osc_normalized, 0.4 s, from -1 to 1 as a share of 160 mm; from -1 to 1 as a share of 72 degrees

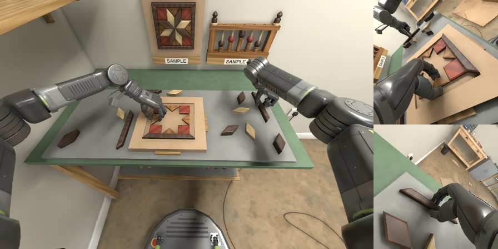R 624 -358 36, 0 0 -100, 4 -100 0, 20, tips 15 30 125, 24 65 126, 7 65 125, -10 40 66, -21 39 59. L 518 146 49, 1 1 -100, 0 100 1, 25, tips 15 -25 125, 24 -65 126, 6 -66 126, -10 -41 61, -21 -40 55. Base. Head 1 47. Camera 109 1 518, 62 1 -78, 1 -100 0

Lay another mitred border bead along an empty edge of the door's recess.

[-0.005, 0.001, 0.003, 0.000, 0.001, 0.007, 0.96, 0.000, 0.032, -0.009, -0.004, -0.016, -0.003, 0.000, -0.001, 0.001, 0.000, 0.000, 0.000, 0.000, 0.000, 0.000, 0.000, 0.001, 0.041, 0.000, 0.001, 0.003, 0.34, -0.001, 0.031, 0.001, 0.002, -0.032, 0.002, 0.000, -0.032, 0.001, 0.000, 0.000, 0.000, 0.000, 0.000, 0.000, 0.000, 0.000, 0.000, 0.000, 0.000]
